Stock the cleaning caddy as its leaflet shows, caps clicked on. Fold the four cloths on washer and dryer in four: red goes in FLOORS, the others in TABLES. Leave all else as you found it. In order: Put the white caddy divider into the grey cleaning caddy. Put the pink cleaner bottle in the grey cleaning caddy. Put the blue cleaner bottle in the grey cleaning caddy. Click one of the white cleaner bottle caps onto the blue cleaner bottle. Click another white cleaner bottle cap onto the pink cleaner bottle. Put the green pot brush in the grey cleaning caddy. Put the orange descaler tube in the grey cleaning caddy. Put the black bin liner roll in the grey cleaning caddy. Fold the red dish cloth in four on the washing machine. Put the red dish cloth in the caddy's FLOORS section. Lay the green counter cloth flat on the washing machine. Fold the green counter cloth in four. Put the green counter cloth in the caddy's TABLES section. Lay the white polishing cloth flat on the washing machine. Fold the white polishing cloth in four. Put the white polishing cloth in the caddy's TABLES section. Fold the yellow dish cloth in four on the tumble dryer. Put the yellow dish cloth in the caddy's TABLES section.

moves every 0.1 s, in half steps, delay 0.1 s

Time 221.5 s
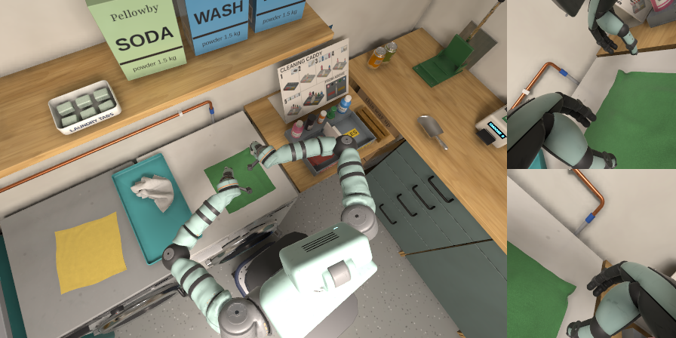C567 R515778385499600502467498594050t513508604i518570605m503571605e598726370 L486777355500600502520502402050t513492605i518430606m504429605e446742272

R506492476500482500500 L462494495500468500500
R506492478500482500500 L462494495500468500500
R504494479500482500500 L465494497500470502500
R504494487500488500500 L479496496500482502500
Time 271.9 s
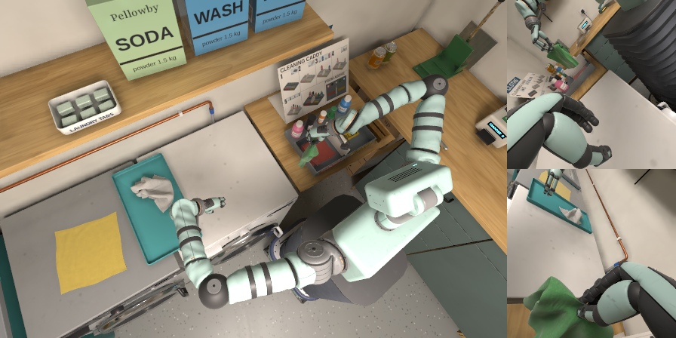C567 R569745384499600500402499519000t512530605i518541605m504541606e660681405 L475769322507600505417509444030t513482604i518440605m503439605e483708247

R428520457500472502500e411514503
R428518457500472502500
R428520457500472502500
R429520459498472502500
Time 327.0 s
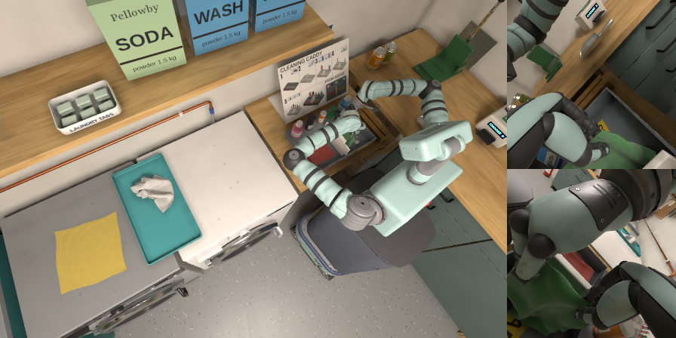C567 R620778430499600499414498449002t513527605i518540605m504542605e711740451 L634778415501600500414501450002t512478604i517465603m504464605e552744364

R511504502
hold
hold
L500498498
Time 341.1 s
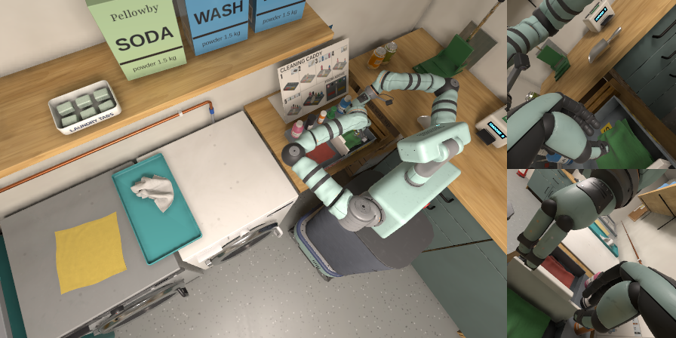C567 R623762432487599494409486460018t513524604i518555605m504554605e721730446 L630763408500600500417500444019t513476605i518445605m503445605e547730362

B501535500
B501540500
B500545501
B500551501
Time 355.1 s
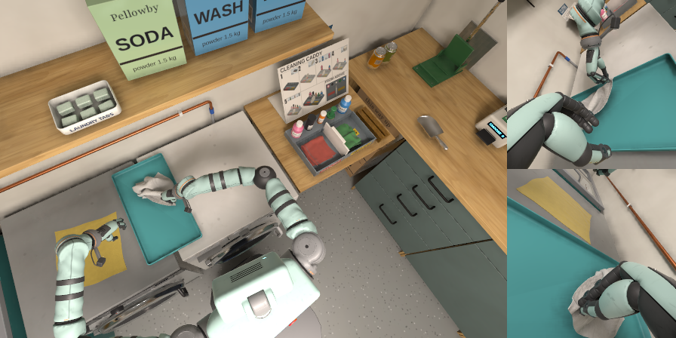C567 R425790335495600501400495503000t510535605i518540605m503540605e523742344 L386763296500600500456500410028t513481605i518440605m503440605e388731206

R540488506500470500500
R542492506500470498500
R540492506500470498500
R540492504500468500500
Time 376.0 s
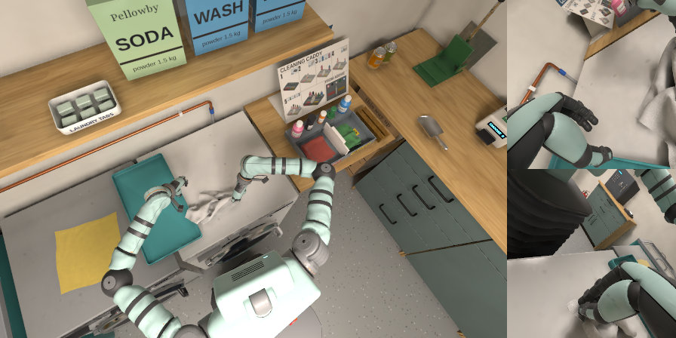C567 R497794339498600497442497419000t512534604i518541605m503543605e580744349 L438777343501600502468502405034t512484605i518437605m503437605e402739252

hold
hold
L501498496
R497498496 L499498494
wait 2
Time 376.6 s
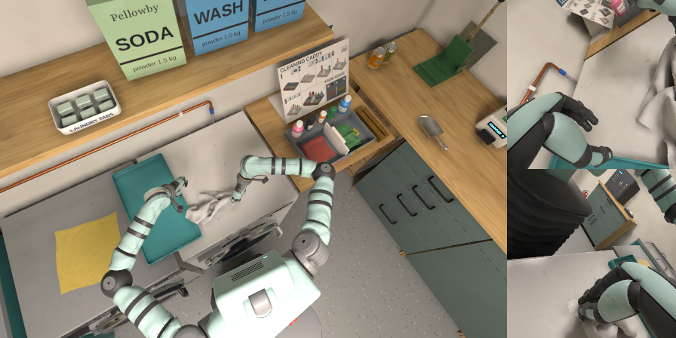C567 R497794339499600497442497419000t512534604i518541605m503543605e580744349 L437777343501600503468503405034t512484605i518437605m503437605e402739252

hold
L513506506498494500500t500493500i500505500m500506500
L525518515494490501500i500511500m500511500
L529522521492488502500t500493500m500508500
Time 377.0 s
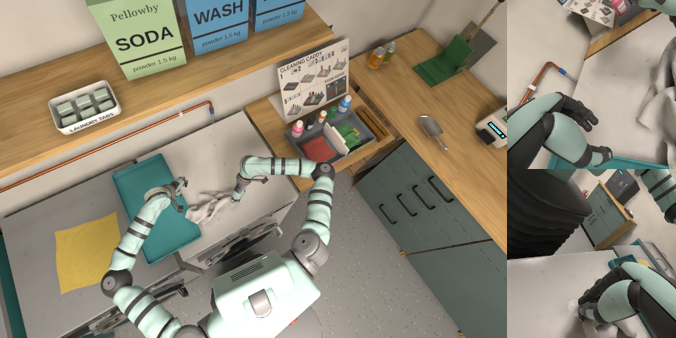C567 R496794338499600497442497419000t512534604i518541605m503543605e580744349 L438778344501600502469502405032t512483605i518438605m503438605e403739253

R502496498500500502500 L531520521494488501500t500494500i500505500m500506500
L530522519494488503500t500498499m500501499
L530522519494488503500t501494498i500504499m500503499
L530520519494488501500t500498500i500501500m500501500
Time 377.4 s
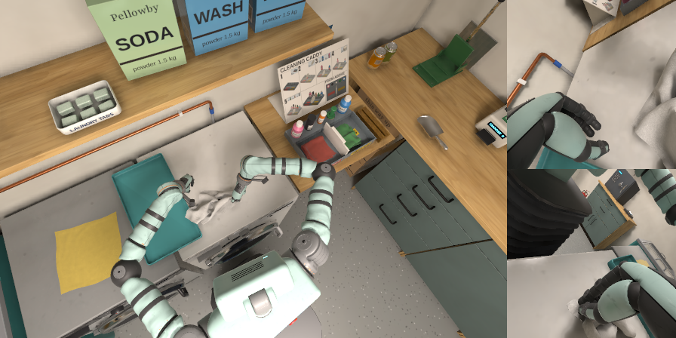C567 R497794339498600497442497419000t512534604i518541605m503543605e580744349 L445783348499600496478496402016t513475605i518447605m503447605e409740260

L528520519494488501500t500495499i500503499m500502500
L528522519494488501500t500493498i500504498m500502499
L530522517494490501500t500501500i500499500m500500501
L526520509494492501500i500498501m500499500
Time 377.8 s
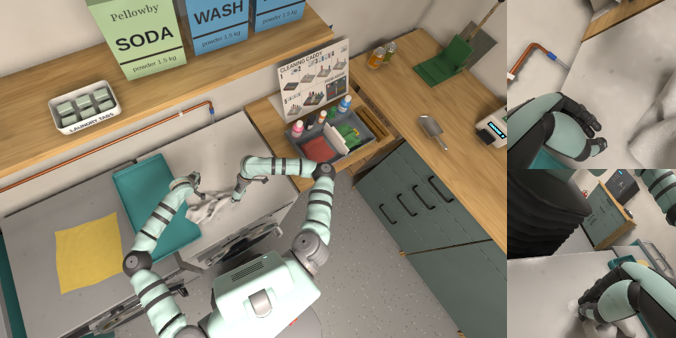C567 R497794339498600497442497419000t512534604i518541605m503543605e580744349 L451789353499600491488491401008t513470603i518450604m503449605e417741267

L520520500494494501500m500499501
L517520495494496501500
L515520495494496501500
L518520497492496502500
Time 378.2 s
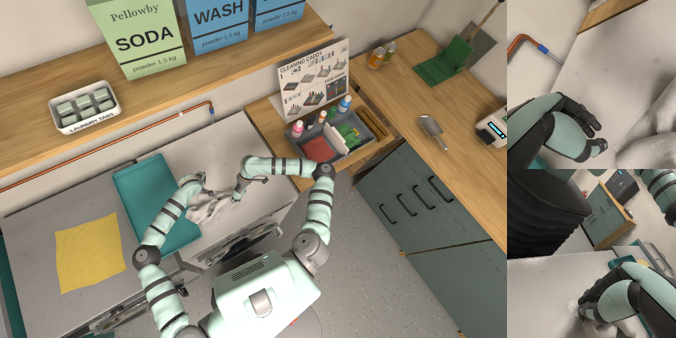C567 R497794339498600497442497419000t512534604i518541605m503543605e580744349 L456794354499599485492485401012t513473604i518448605m503448605e422742271

L518520497492496500500
L518520497494496499500
L517518495494496501500
L509510496496496501500
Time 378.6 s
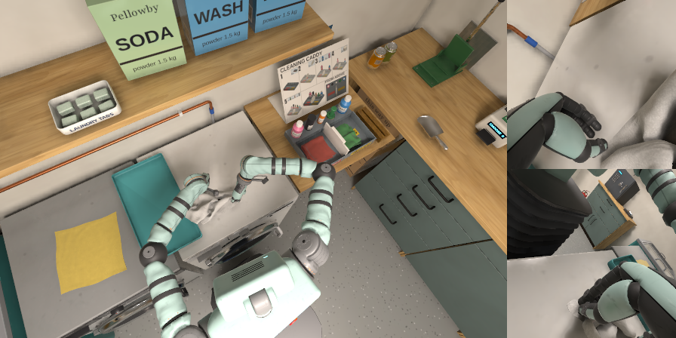C567 R497794339498600497442497419000t512534604i518541605m503543605e580744349 L460799354499598479496479402012t513473604i518448605m503448606e427744273

hold
L499496496500500500500
hold
hold
hold
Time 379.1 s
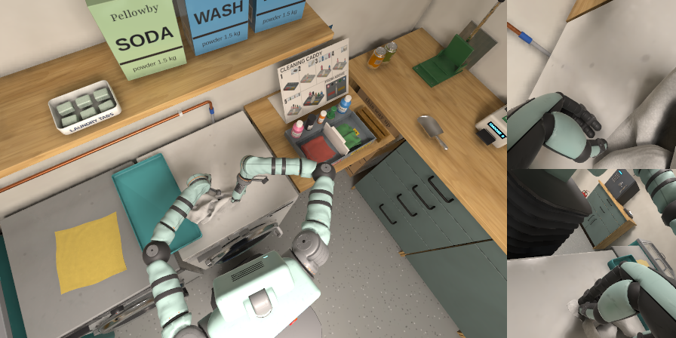C567 R497794338498600497442497419000t512534604i518541605m503543605e580744349 L461801354499597477497477403012t513473604i518448605m503448606e429745274

L499502494508500500500
L500506492516500499500e479506486
L500508490518500499500
L500508488516500499500
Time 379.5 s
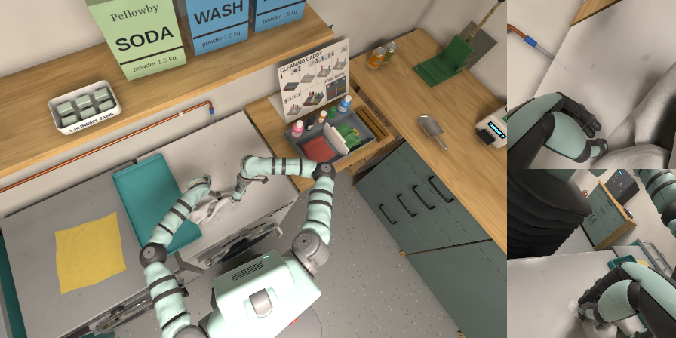C567 R497794339498600497442497419000t512534604i518541605m503543605e580744349 L461802354499599485497485401012t513473604i518448605m503448606e426745273

L501504485510500500500
L501500484
L500498482
L499498482
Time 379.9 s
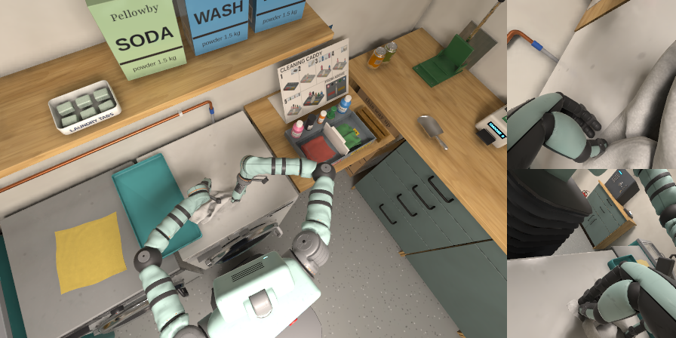C567 R497794339498600497442497419000t512534604i518541605m503543605e580744349 L461804351499600491497491400012t513473604i518448605m503448606e422747269

L499498482
L499498484
L500498488
L501500494
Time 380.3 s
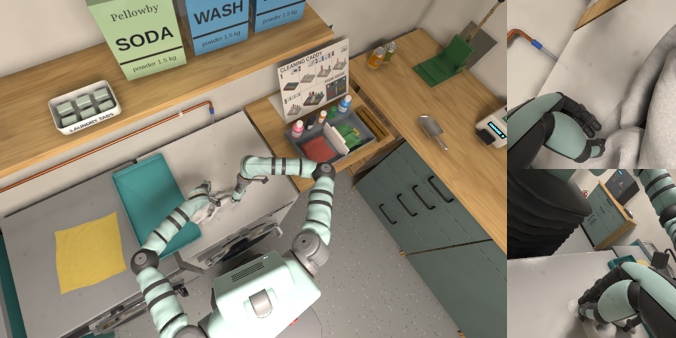C567 R497794338498600497442497419000t512534604i518541605m503543605e580744349 L461804348499600491497491400012t513473604i518448605m503448606e419747268

L501502496
L501502496
hold
hold
L499500496502500500500t500506500i500493500m500493499
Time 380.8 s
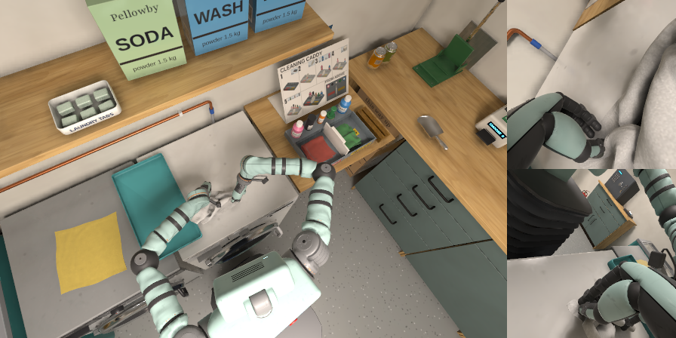C567 R497794338498600497442497419000t512534604i518541605m503543605e580744349 L461805348499600491497491400012t513473604i518448605m503449605e419747267

L499500494t500511501i500486500m500486500
L499500494502500500500i500485500m501485500
L499500494504500499500t500509501i500486500m501488500
L499502494t500506500m501492500
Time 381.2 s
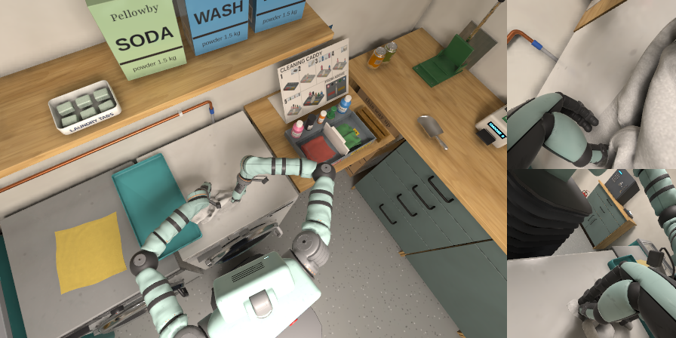C567 R497794338498600497442497419000t512534604i518541605m503543605e580744349 L461805347500600493497493400032t513482605i518438605m504437605e418748267

L499502494502500500500t500502500i500494500
L499502494502500500500i500497500m500498500
L499502494502500502500t500496499i500496500m499496500
Lt500492499i500502501m499500501
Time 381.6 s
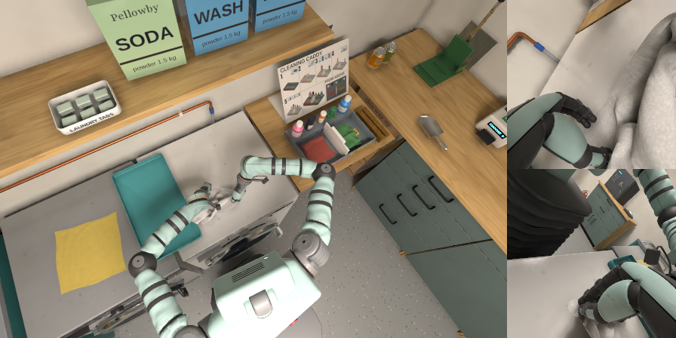C567 R497794338498600497442497419000t512534604i518541605m503543605e580744349 L461805347500600495497495400040t513484605i518432605m504432604e417748266

Lt501489498i500506500m499503500
Lt501490498i500507500m500504500
hold
Li500504500m500503500
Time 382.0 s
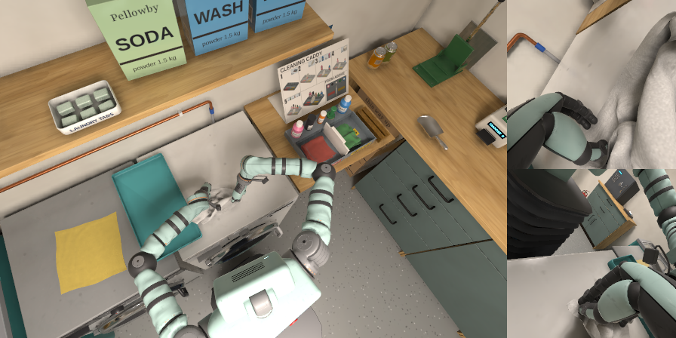C567 R497794339498600497442497419000t512534604i518541605m503543605e580744349 L461805347499600496497496400026t514474603i518437605m503434604e417749265

Lt499511502i500500501m500504501
Lm500504501
L499502496502500500500m500503501
L499502496506500499500
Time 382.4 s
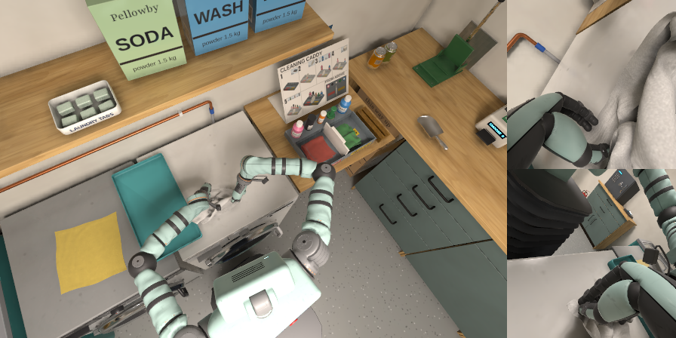C567 R497794338498600497442497419000t512534604i518541605m503543605e580744349 L461805347499600496497496400031t513481604i517438605m503438605e417749265

L499504494508500498500
L499504494510500500500i501499500
hold
L499504496502500500500
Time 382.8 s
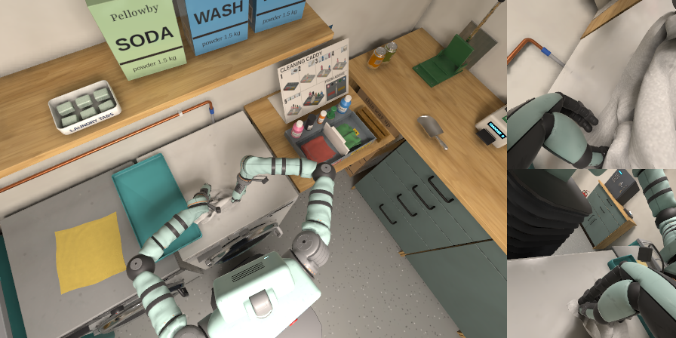C567 R497794338498600497442497419000t512534604i518541605m503543605e580744349 L461805346500600503497503400033t513483604i518438606m503439606e415750264

Lm500499500
Li499500500
Lt501501500i499501500m500501500
Lt500496500i500505500m500506500
hold
Li500506500m500506500
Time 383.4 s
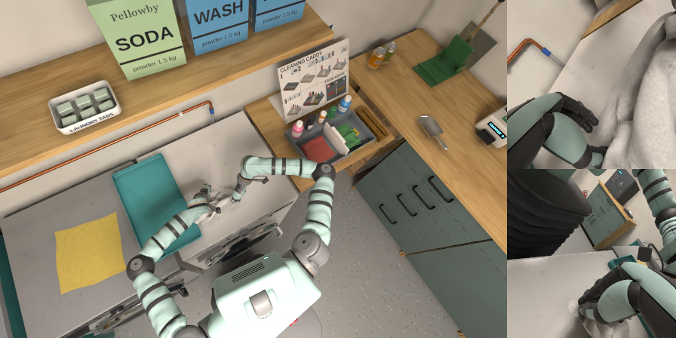C567 R497794338498600497442497419000t512534604i518541605m503543605e580744349 L462805346500600503497503400029t512482604i518440605m503441606e415751263

Lt501496500i500506500m500506500
Lt501496500i500506500m500506500
Lt501496500i500506500m500506500
Lt500496500i500506500m500506500
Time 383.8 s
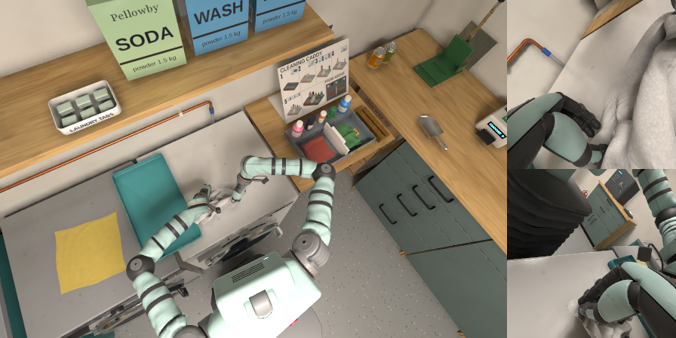C567 R497794338498600497442497419000t512534604i518541605m503543605e580744349 L462805346500600503497503400019t512479604i518447606m503449606e415751263

Lt500495500i500506500m500506500
Lt500495500i500506500m500506500
Lt500495500i500506500m500506500
Lt500495500i500507499m500505500
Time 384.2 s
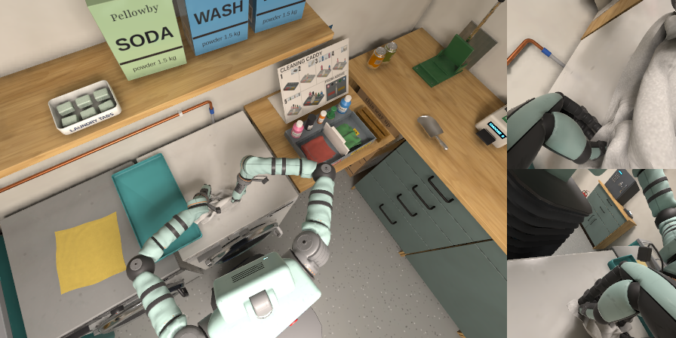C567 R497794338498600497442497419000t512534604i518541605m503543605e580744349 L462805346500600503497503400008t512475604i518453606m503456605e415751263

Lt500495500i500507499m500506500
Lt500494500i500506498
Lt500493500
Lt501494499m500502499
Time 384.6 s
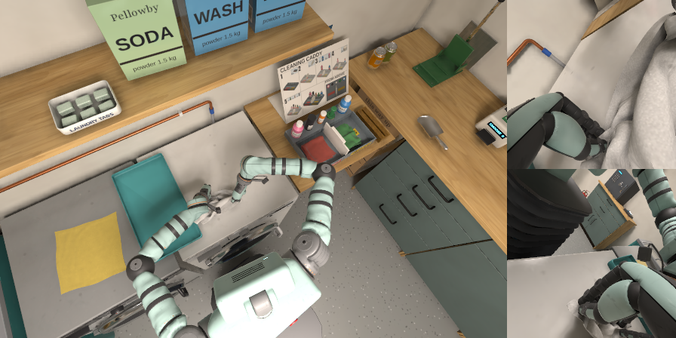C567 R497794338498600497442497419000t512534604i518541605m503543605e580744349 L462805346500600503497503400000t512473605i518460605m503460606e415751263

Lt501489497i499505498m500504498
Lt501485495i498507497m501505497
hold
Li499507497
hold
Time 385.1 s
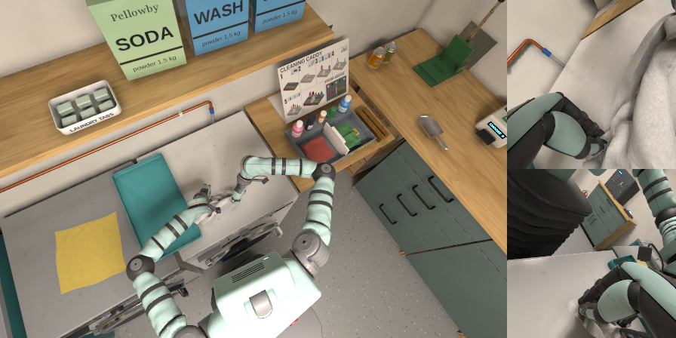C567 R497794338498600497442497419000t512534604i518541605m503543605e580744349 L462805346500600503497503400000t512473605i517461604m504461606e415751263

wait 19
R498494498 L498498498
R498492498 L498492498500502500500
R499490496 L500486498
R499488496500502500500 L502482498502502500500
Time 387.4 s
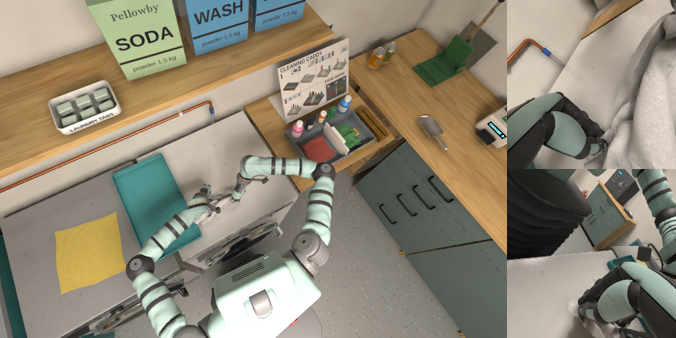C567 R496793339498600497442497419000t512534604i518541605m503543605e580743349 L461805346500600503496503400000t512473605i518462604m504461606e415750263

R499488496 L501480496
R501490496 L499480496500502500500
R499490496 L500482498
R497490496502502500500 L500480498500504500500
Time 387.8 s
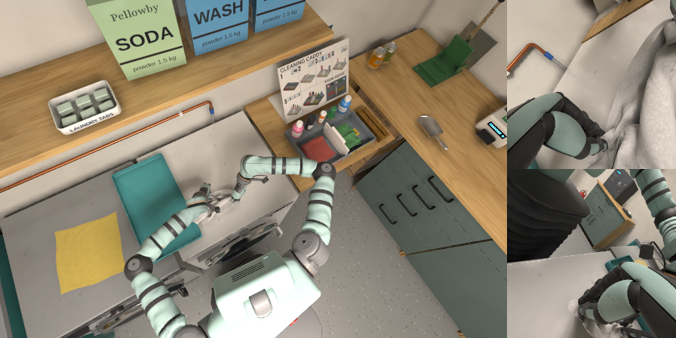C567 R496792338498600497441496419000t512534604i518541605m503543605e580742349 L461801346500600503495503400000t512473605i518462604m504460606e414748263

R496482491500504500500 L496472501500510500500
R495474485500504500500 L493464503500514500500
R492472481500504500500 L493460505500516500500
R490472482500504500500 L493460505500518500500
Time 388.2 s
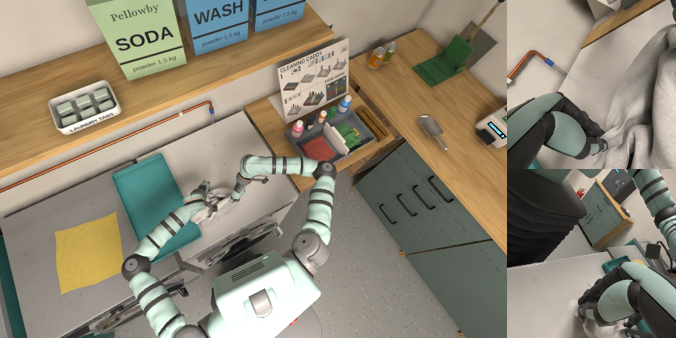C567 R496788337498600498439497421000t512534604i518541605m503543605e581741350 L461796347500600503488503401000t512473605i518462604m504460606e413745263

R490470482500504500500 L491460506500516500500
R493472483500504500500 L491460506500516500500
R493472483500504500500 L493460507500518500500e501478504
R490470482500506500500 L493460507500516500500
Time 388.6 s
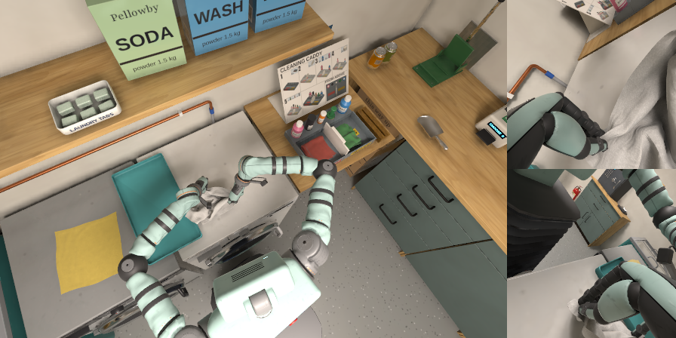C567 R494783333498600498437497423000t512534604i518541605m503543605e580738350 L459787349501600503475503403000t512473605i518462604m504460606e412740263

R490470482 L493460505500516500500
R492472481500504500500 L493462503500516500500
R493472483498506500500 L491460506502516500500
R491470483 L493460505502518500500
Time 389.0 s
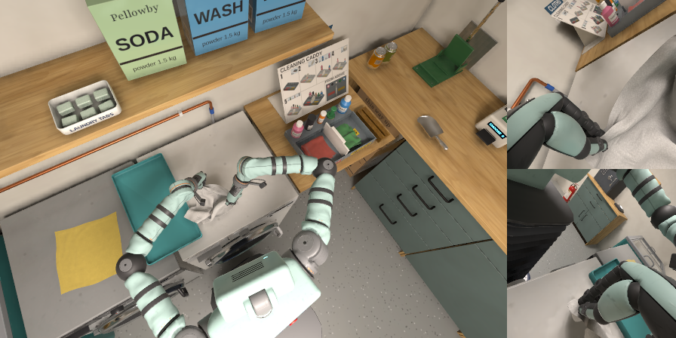C567 R492777330498600498434497425000t512534604i518541605m503543605e579735350 L457779351501600502463503407000t512473605i518462604m504460606e412736264

R490470482500504500500 L493460505500518500500
R493472483 L493464505500514500500
R496482489500502500500 L496476503500508500500
hold
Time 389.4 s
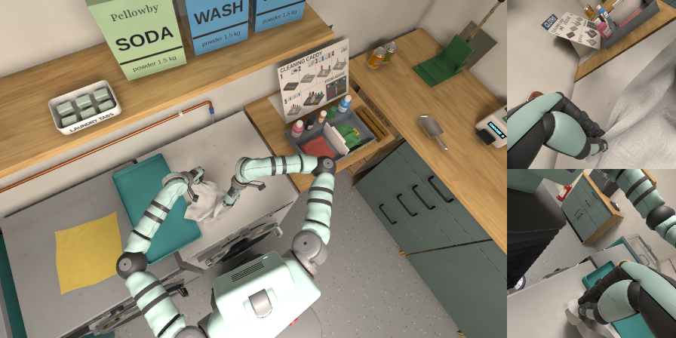C567 R490771327498600498432497427000t512534604i518541605m503543605e577732351 L456771353501600503452503412000t512473605i518462604m504461606e414734265

L499496496
hold
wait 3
R499498496 L497498494 B500499500
R495498495 L495498493 B500498500
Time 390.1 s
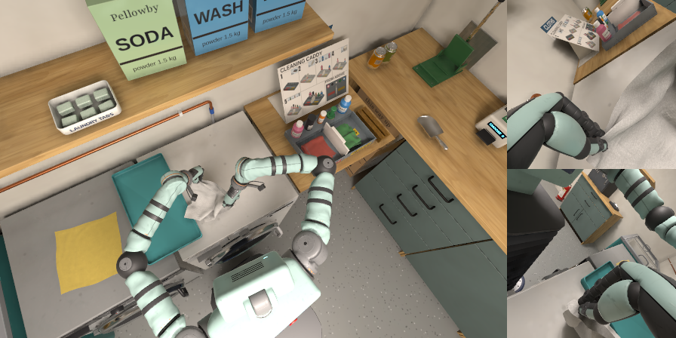C567 R490770327498600497431496428000t512534604i518541605m503543605e577732351 L456770353501600503451503413000t512473605i518462604m504461606e414733265

R493498493 L495496493 B500496500
R492496491 L493496493 B500495500
R492496489 L492498491 B500494500
R489498488 L489498488 B500493500
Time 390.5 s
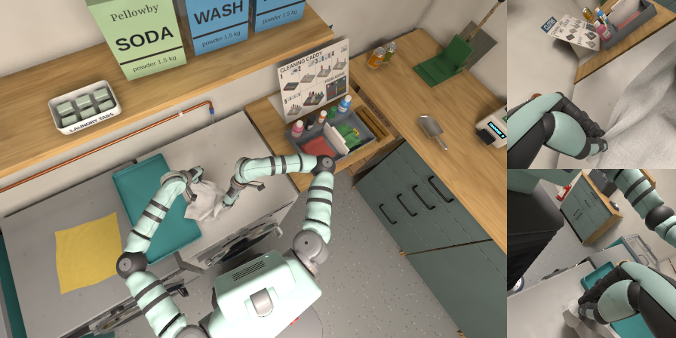C567 R490770327498600498431497427000t512534604i518541605m503543605e577732352 L455770353501600503451503413000t512473605i518462604m504461606e414733265

R485498487 L485496487 B500491500
R485496487 L483496487 B499490500
R485496487 L483498485 B499490500
R483498485 L484498483 B500489500
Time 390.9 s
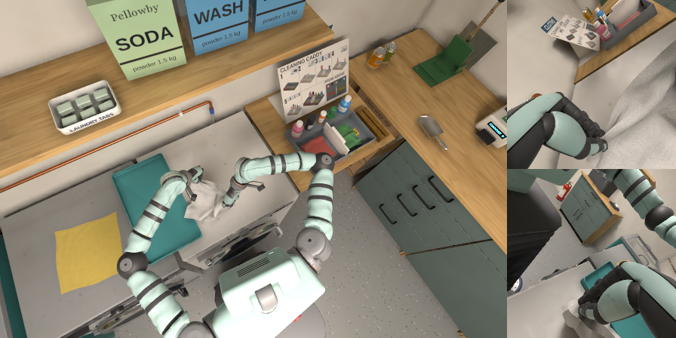C567 R490770326498600497431497427000t512534604i518541605m503543605e577733355 L455770353501600503451503413000t512473605i518462604m504461606e415734265

R478498482 L480496481 B500488500
R478498482 L476498482 B500487500
R478496482 L478498482 B500486500
R478496482 L478496482 B500485501
